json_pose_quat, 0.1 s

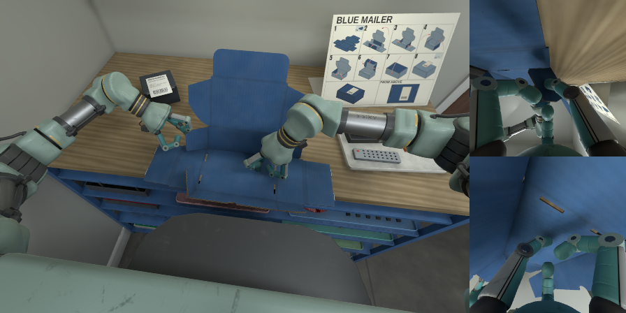R 443 -17 878, -5 38 -92, -100 -1 5, 10, tips 0 1 146, 17 9 108, -17 10 108. L 507 206 913, -3 -75 -66, 90 26 -34, 10, tips 0 2 147, 16 -10 108, -16 -9 108. Base. Head 7 55. Camera 97 11 1430, 57 7 -82, 13 -99 0
{"right": {"position": [0.443, -0.017, 0.878], "rotation": [0.120, -0.695, 0.692, 0.155], "gripper": 0.010, "thumb": [0.000, 0.001, 0.146], "index": [0.017, 0.009, 0.108], "middle": [-0.017, 0.010, 0.108]}, "left": {"position": [0.507, 0.206, 0.913], "rotation": [0.207, 0.493, 0.767, -0.355], "gripper": 0.010, "thumb": [0.000, 0.002, 0.147], "index": [0.016, -0.010, 0.108], "middle": [-0.016, -0.009, 0.108]}, "base": [0.000, 0.000, 0.000], "head": [0.128, 0.959]}

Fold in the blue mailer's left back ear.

{"right": {"position": [0.442, -0.018, 0.871], "rotation": [0.118, -0.693, 0.694, 0.154], "gripper": 0.016, "thumb": [0.000, -0.009, 0.151]}, "left": {"position": [0.479, 0.191, 0.920], "rotation": [0.147, 0.346, 0.855, -0.358], "gripper": 0.009, "thumb": [0.000, -0.001, 0.146], "index": [0.016, -0.009, 0.109], "middle": [-0.016, -0.010, 0.108]}, "head": [0.130, 0.958]}
